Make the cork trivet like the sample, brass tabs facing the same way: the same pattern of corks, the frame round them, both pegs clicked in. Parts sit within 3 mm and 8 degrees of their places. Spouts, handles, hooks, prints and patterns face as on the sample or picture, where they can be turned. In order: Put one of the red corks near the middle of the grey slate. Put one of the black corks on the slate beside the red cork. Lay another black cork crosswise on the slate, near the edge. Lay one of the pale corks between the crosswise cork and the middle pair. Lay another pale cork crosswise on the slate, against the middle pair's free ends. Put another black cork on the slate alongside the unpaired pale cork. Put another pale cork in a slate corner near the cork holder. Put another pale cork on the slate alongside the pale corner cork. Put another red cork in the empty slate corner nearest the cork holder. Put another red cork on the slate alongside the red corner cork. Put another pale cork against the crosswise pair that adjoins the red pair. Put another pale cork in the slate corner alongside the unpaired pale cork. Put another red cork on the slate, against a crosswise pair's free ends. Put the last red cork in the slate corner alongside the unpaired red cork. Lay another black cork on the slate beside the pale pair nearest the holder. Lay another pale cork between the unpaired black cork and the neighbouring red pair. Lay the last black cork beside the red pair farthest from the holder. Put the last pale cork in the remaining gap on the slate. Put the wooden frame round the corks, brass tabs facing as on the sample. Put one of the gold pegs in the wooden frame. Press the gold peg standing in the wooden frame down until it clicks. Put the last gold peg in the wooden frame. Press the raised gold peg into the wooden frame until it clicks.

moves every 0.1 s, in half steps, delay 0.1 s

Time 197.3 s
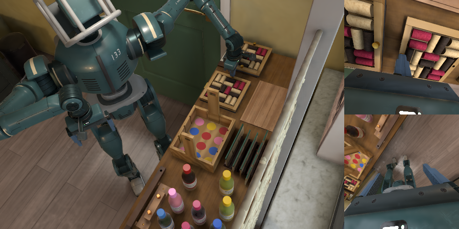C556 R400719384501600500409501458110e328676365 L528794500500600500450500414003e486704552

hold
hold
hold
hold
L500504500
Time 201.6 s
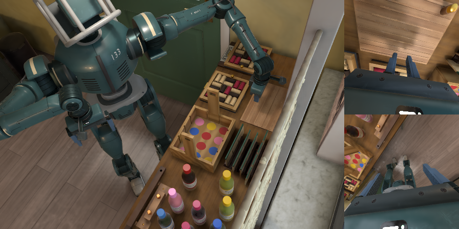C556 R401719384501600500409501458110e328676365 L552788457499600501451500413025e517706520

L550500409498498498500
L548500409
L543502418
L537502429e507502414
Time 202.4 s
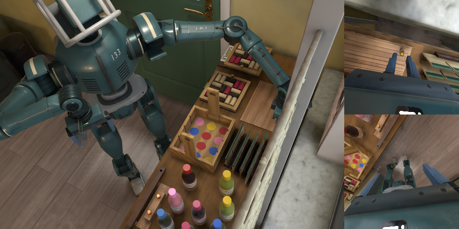C556 R400719384501600500409501458110e328676365 L569789428500600500451500413025e526707482

L502510500
hold
L500502500
hold
hold
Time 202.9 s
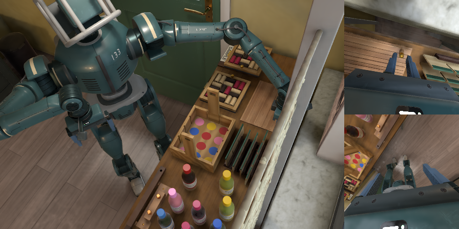C556 R401719384501600500409501458110e328676365 L569791428500600500451500413025e526708482

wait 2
L500504500
L500508500
L500512500
L502514500
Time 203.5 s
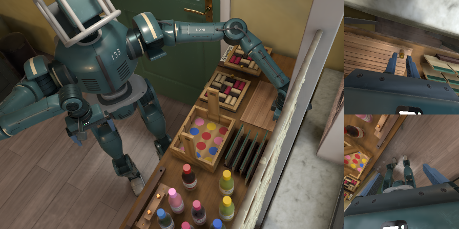C556 R401719384501600500409501458110e328676365 L569792428500600500452500413025e526708481

L500512500
L500508500
L500506500
hold
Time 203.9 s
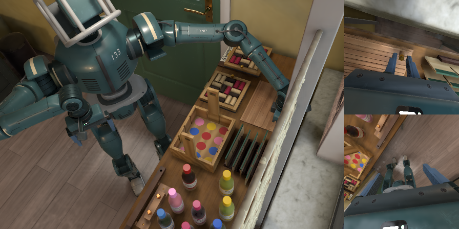C556 R401719384501600500409501458110e328676365 L569794428500600500452500413025e525709481

hold
L500500500500500500475
hold
hold
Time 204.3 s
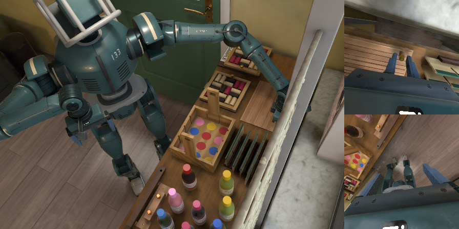C556 R401719384501600500409501458110e328676365 L569795428500600500452500413018e525709481

hold
hold
L500494500
L500488500
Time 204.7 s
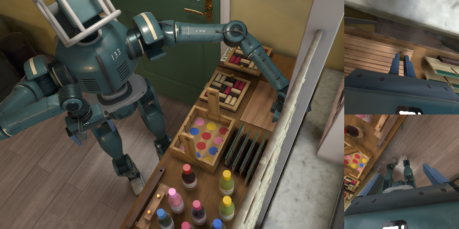C556 R401719384501600500409501458110e328676365 L569794428500600500452500413012e525709481

L500472500
L500460502
L491458505
L480466513
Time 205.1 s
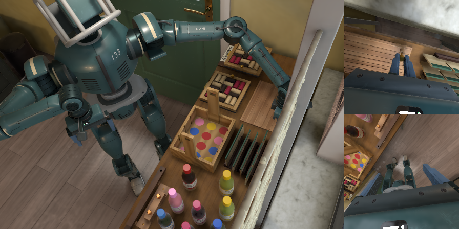C556 R401719384501600500409501458110e328676365 L569788428500600500452500413012e526707483

L459480525
L439492538
L421498547
L412498552
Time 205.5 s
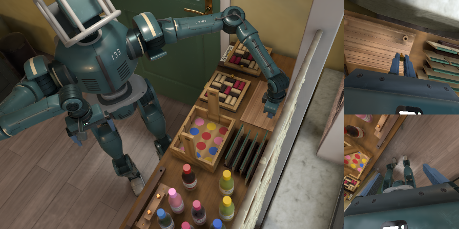C556 R401719384501600500409501458110e328676365 L556784436501600500452500413012e524705500

L408498553500502502500
L407500555
L407500555502502502500
L407500555e468508568
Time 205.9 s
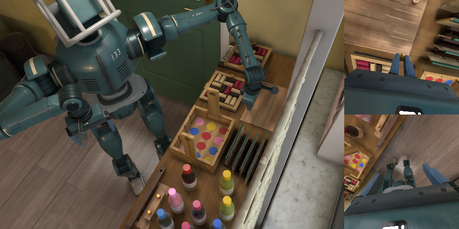C556 R401719384501600500409501458110e328676365 L535784448501600500451500413012e518705517

L407500555e464512565
L408500553e463512563
L414500550500502502500e464502555
L425502546e466502545
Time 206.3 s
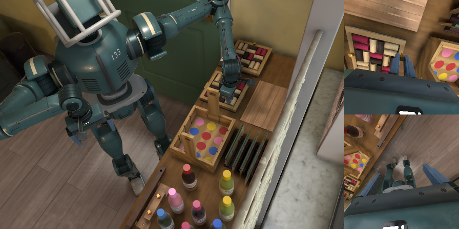C556 R401719384501600500409501458110e328676365 L515784459500600500450500413012e510707531

L448510532502502500500
L470518519
L486522510
L495522503
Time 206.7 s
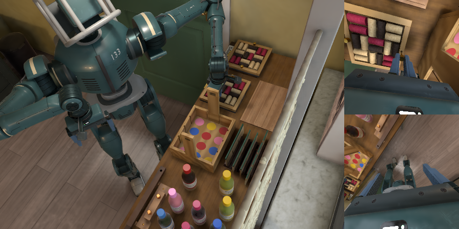C556 R401719384501600500409501458110e328676365 L507787464500600500449500414012e507707534

L500514500
L500506498
L500502500
hold
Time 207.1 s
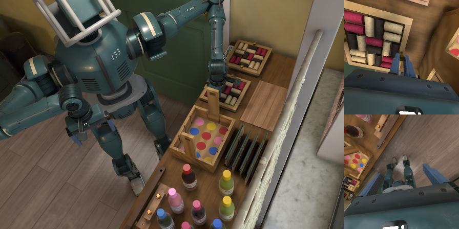C556 R401719384501600500409501458110e328676365 L506789464500600500449500414012e508707533

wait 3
L500504500
L502508502
L502508502
L500506500
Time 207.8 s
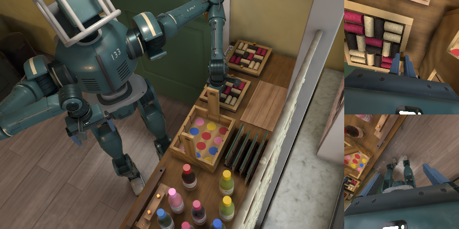C556 R401719384501600500409501458110e328676365 L507790464500600500449500414012e508707533

L500508500
L500510500
L500514500
L500516500
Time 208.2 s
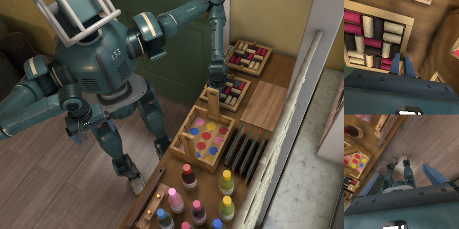C556 R401719384501600500409501458110e328676365 L507792464500600500449500414012e509706532

L500512500
L500510500
hold
L500504500500500500510e505494495
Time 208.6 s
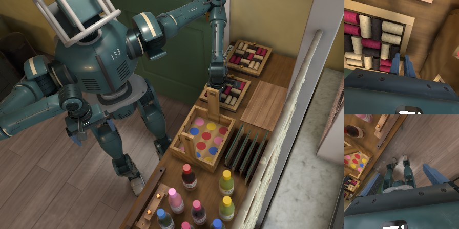C556 R400719384501600500409501458110e328676365 L507794464500600500449500414012e510706531

L500504500500500500505e505492497
hold
hold
L500498500
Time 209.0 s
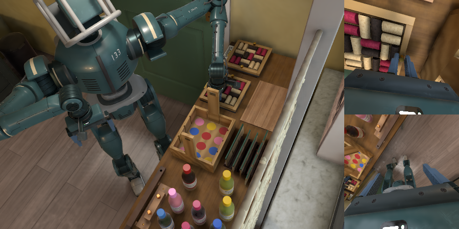C556 R401719384501600500409501458110e328676365 L507795464500600500449500414017e510705530

L500494500
L500488500
L502484500
L502486500
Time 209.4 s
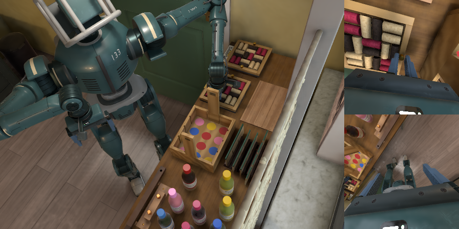C556 R401719384501600500409501458110e328676365 L507793464500600500449500414017e510705531

L500492500
L500496500
L500498500
hold
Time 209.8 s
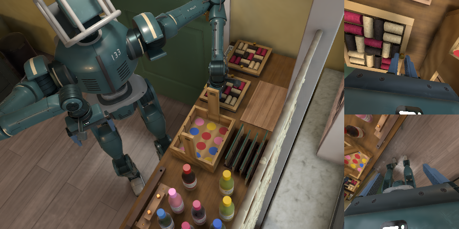C556 R401719384501600500409501458110e328676365 L507791464500600500449500414017e509705532

L500500500500500500483
hold
hold
hold
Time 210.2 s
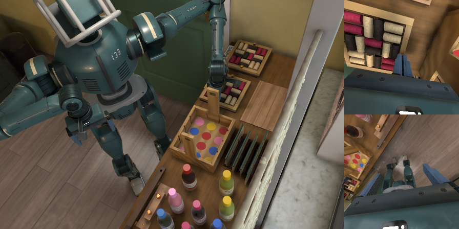C556 R401719384501600500409501458110e328676365 L507791464500600500449500414000e509705532

hold
L500504500
L500508500
L500510500
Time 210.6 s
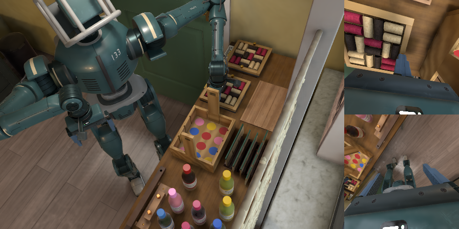C556 R400719384501600500409501458110e328676365 L507792464500600500449500414000e509705532

L500514500
L500518500
L500520502
L500520502
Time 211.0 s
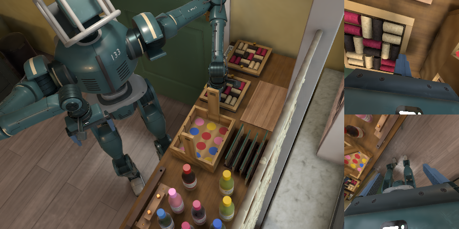C556 R400719384501600500409501458110e328676365 L507794464500600500449501414000e510705531

L500518500
L500522500
L500524500
hold
L500526500
hold
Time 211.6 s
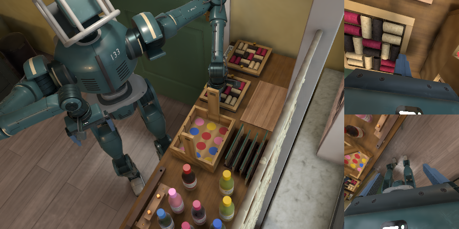C556 R400719384501600500409501458110e328676365 L507794464501600501449501414000e510705530

hold
L500520500
L500512500
L500506500
L500500500
L500498500
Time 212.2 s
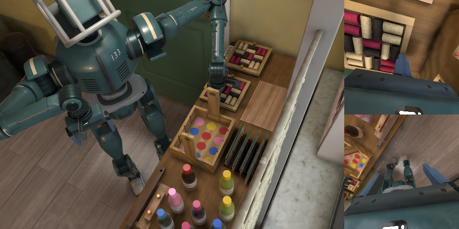C556 R400719384501600500409501458110e328676365 L507794464500600501449501414000e510705531

L498496500498500500518
hold
L500498500500500500500
hold
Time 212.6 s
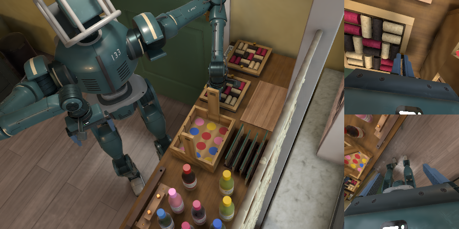C556 R400719384501600500409501458110e328676365 L507793464500600500449500414016e510705531

hold
L500506500
L500508500
L500508500
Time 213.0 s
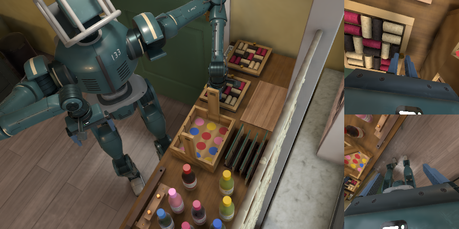C556 R401719384501600500409501458110e328676365 L507793464500600500449500414018e510705531

L500508500
hold
L500502500
L500502500500500500482
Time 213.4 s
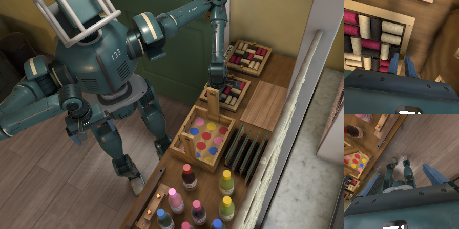C556 R401719384501600500409501458110e328676365 L507795464500600500449500414018e511705530

hold
hold
hold
hold
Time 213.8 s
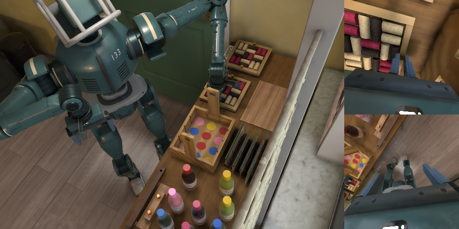C556 R401719384501600500409501458110e328676365 L507795464500600500449500414012e511705530

L500498500
L500496500
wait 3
L500498500
L500500500500500500510
L500500500500500500506
hold
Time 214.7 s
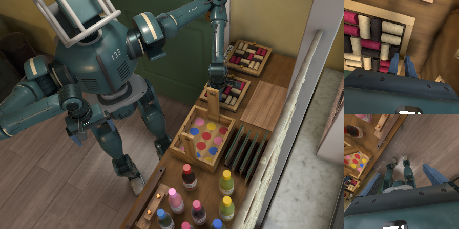C556 R400719384501600500409501458110e328676365 L507795464500600500449500414018e511705530

hold
L500500500
L500494500
L500486500
L502468500
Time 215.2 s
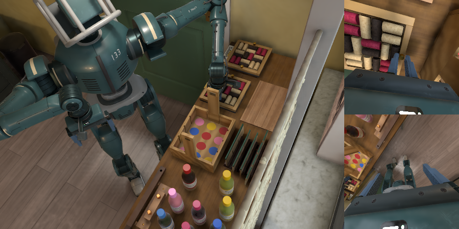C556 R401719384501600500409501458110e328676365 L507794464500600500449500414018e510705530

L506450501500500500540e479504527
L523434508500500500540e469508539
L544428518500500500540
L564440527
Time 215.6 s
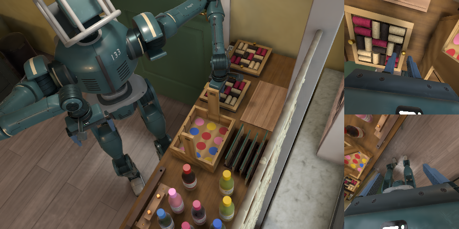C556 R401719384501600500409501458110e328676365 L510782465500600500449500414034e506705536

L578458532
L572478529
L559492524e495502503
L540498517500498500500e498504502
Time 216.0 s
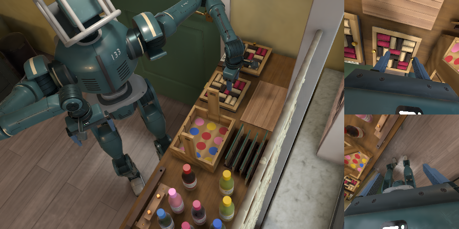C556 R401719384501600500409501458110e328676365 L527774473500600500449500414060e500705542

L525500510e498506502
L511500506500500500500e500504498
L504502503
hold
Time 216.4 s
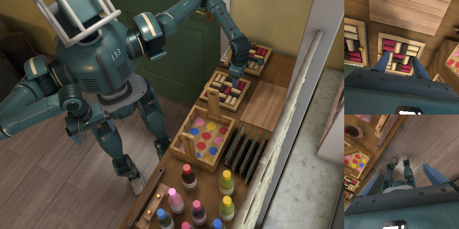C556 R401719384501600500409501458110e328676365 L530774474500600500449500414060e500706542

L500500500
hold
hold
hold
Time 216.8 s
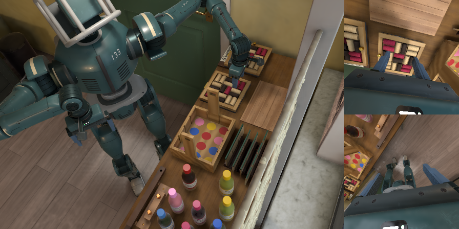C556 R401719384501600500409501458110e328676365 L530774474500600500449500414060e500706542

hold
hold
hold
hold
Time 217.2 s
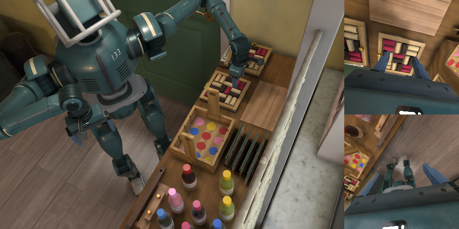C556 R401719384501600500409501458110e328676365 L530774474500600500449500414060e500706542

done
